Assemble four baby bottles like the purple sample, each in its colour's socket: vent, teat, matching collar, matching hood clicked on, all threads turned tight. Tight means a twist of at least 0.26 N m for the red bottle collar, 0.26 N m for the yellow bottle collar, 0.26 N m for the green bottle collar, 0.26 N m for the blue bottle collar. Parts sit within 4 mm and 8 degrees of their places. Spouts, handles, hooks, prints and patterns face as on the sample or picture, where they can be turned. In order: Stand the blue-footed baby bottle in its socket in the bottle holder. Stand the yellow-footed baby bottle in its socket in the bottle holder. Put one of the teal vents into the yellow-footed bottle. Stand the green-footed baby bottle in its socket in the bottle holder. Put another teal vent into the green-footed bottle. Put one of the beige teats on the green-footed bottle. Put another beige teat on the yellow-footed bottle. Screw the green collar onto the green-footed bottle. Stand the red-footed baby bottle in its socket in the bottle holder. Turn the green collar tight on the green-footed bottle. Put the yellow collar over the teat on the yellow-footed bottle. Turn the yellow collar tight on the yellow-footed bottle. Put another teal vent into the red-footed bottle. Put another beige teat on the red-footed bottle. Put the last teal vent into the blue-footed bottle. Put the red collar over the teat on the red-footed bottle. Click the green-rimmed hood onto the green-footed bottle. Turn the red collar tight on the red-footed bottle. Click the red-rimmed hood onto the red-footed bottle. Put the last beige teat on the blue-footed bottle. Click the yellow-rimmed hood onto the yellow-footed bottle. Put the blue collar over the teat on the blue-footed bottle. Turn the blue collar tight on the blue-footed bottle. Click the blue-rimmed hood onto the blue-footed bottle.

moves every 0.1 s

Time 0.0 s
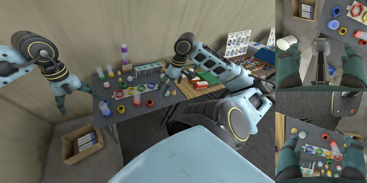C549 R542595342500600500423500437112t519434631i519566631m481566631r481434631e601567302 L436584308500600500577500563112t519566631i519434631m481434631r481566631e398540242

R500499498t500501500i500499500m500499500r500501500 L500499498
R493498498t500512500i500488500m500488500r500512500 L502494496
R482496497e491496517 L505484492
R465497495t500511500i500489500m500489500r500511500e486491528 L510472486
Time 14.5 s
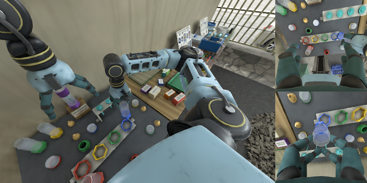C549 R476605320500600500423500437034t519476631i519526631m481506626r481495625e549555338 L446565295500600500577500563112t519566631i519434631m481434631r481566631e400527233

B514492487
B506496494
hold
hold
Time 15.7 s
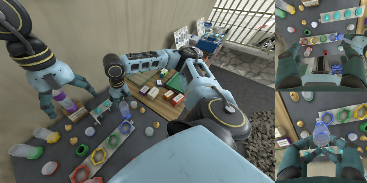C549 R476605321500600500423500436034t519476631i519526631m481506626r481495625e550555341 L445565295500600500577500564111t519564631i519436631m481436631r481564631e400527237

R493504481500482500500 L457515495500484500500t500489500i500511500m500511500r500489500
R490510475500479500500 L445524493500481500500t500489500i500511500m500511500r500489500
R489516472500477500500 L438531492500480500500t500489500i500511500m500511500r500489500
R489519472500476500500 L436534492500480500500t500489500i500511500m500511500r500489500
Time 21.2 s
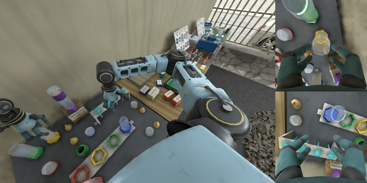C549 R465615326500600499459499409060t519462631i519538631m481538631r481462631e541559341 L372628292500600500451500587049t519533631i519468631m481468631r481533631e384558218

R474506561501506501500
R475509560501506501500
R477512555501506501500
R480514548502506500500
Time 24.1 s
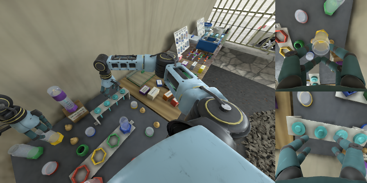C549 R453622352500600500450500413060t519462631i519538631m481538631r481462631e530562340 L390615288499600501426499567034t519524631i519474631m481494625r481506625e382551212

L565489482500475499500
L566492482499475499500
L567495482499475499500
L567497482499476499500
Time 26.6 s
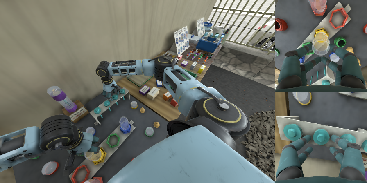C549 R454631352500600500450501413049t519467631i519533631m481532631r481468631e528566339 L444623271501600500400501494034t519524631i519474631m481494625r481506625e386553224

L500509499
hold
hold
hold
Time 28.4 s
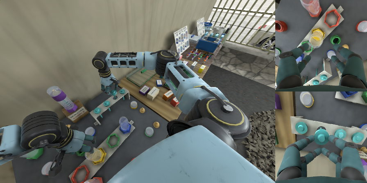C549 R453615352500600501450501413031t519478631i519526631m481507626r481495625e529559340 L437616271502600500400502499061t519538631i519461631m481463631r481537631e384549219

R497428486 L431488493500514501500r500502500
R495436469 L426492493500515501500m500499500
R493447453 L425495493500516501500
R492461439 L424497493500516501500
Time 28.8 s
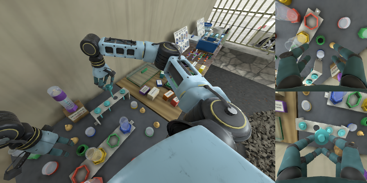C549 R452596343500600501450501413031t519478631i519526631m481507626r481495625e529552340 L414613269502600500401502515061t519538631i519461631m481462631r481538631e381549202

R491471431 L424498493500515501500
R490480427499500500500 L424499493500515501500
R489486424e474491492 L424500493500515501500
R489491423e471491490 L424502493500516502500e501501486
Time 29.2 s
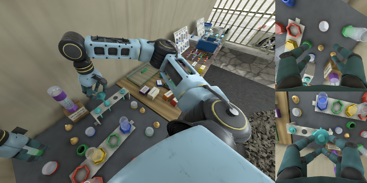C549 R448589321500600501450501413031t519478631i519526631m481507626r481495625e523548339 L390613268502600500405502531061t519538631i519461631m481462631r481538631e381551192

R489494422 L424503493500516502500
R490497422 L424503493500516502500
R490500422 L426504493500515502500
R490503422 L431506494500515502500
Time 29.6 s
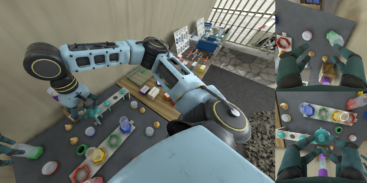C549 R445588297500600501450501413031t519478631i519526631m481507626r481495625e512545334 L366614266501600500412501547061t519538631i519461631m481462631r481538631e381551191

R490506424 L440508494500515502500
R491508429 L455509496500513502500
R492511438e465498474 L470509497500509502500
R495512453 L485507499500505502500
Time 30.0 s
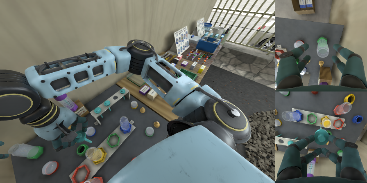C549 R442590275500600501450501413031t519478631i519526631m481507626r481495625e499545326 L352617264501600500419501558061t519538631i519461631m481462631r481538631e381553194

R497511469
R499508483 L499501500500501501500
hold
hold
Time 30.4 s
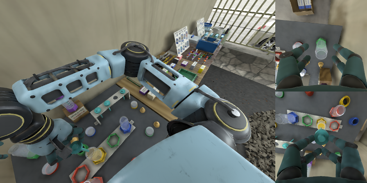C549 R441593269500600501450501413031t519478631i519526631m481507626r481495625e495545323 L351618264500600500420500559061t519538631i519461631m481462631r481538631e381553194

hold
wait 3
R503499500 L503499501
L503498501
hold
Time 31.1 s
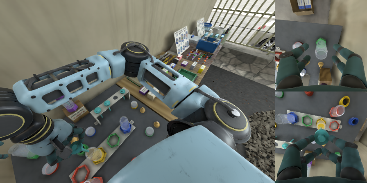C549 R441593269500600500450500413031t519478631i519526631m481507626r481495625e495545323 L351618265500600500420500559061t519538631i519461631m481462631r481538631e381553194

Ri500470488
hold
hold
R502513501 L507500505500513500500t500495500i500505500m500505500r500495500
R502527502500501499500 L513501509500526500500
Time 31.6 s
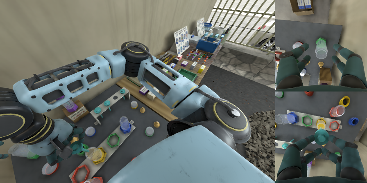C549 R441593269500600500450500413031t519478631i519526631m481507626r481495625e495545323 L351617265500600500421500561059t519537631i519462631m481463631r481538631e381553195

R503543502 L519502513500537500500t500495500i500505500r500495500
R502552501 L521503515500541500500t500497500i500505500m500505500r500495500e500498510
R502555500 L521503515500542500500t500491499i500513498m500513498r500487498
R502553499 L519503514500540500500t500500501i500501500m500501500r500499500
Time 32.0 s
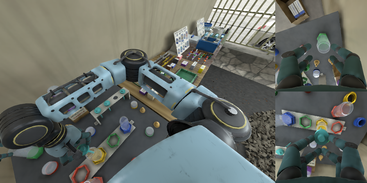C549 R441608270501600500449501414031t519478631i519525631m481507626r481495625e495552324 L357619269500600500453500588045t519531631i519470631m481470631r481530631e381553197

R502542499 L515508510501529500500t500502500m500497500
R502530500 L509514505
R502519500 L504520502r500503500
R501512500 L502521500500502500500r500502500
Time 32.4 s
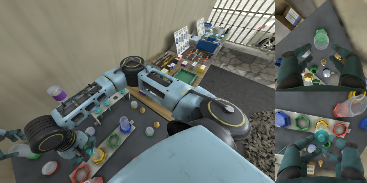C549 R441620270501600500449501414031t519478631i519525631m481507626r481495625e495558323 L360622272500600500476500597048t519533631i519468631m481468631r481531631e381554199

L501518500
R501503500 L502513499
hold
hold
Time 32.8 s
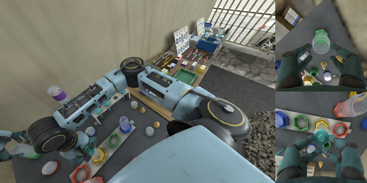C549 R441622270501600500449501414031t519478631i519525631m481507626r481495625e495559323 L360627272500600500477500597048t519533631i519468631m481468631r481532631e381556200

L501500500
hold
hold
hold
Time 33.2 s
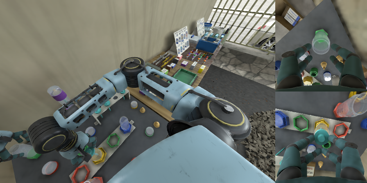C549 R441622270501600500449501414031t519478631i519525631m481507626r481495625e495559324 L360628272500600500477500597049t519533631i519468631m481468631r481532631e381556200

R502501500t500509498i500484495m500496498r500504498 Lt500488500i500512500m500512500r500488500
R502502500t500499500i500501500m500501500r500501500
Rt500498500i500502500m500502500r500498500 Lt500488500i500512500m500512500r500488500
R501501500t500496500i500504500m500504500r500496500 Lt500499500i500503499m500502500r500498500
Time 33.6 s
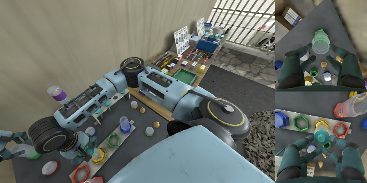C549 R441622270501600500449501414036t519475631i519528631m481509626r481494626e495559324 L360628272500600500477500597036t519525632i519473632m481478631r481522631e381556200

R501498500t500490500i500509500m500516503r500482503 L502496499t500493498i500514496m500507498r500493498
R501493500t500482500i500517500m500525504r500473505 L502492499500499500500t500487495i500524491m500516493r500484493
R501479500t500488500i500512500m500523504r500475504 L506482500500494500500t500482493i500529488m500522490r500478490
R503468503t500495500i500503500m500516502r500482502e503483503 L514474502500488500500i500528489r500484493e499496500
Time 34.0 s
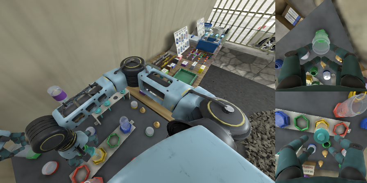C549 R441619270501600500449501414065t519460631i519541631m481531630r481469630e495558324 L361625272500600500474500597034t519525631i519475631m481494625r481506625e381555199

R507467518t500501500m500509501r500490501 L531470506500482500500t500480494i500530489m500510496r500490496e501488499
R512475537 L548471510500478500500i500530488r500493497
R516486554m500503500 L561476513500476500500t500481494
R518493565 L567481515500475500500
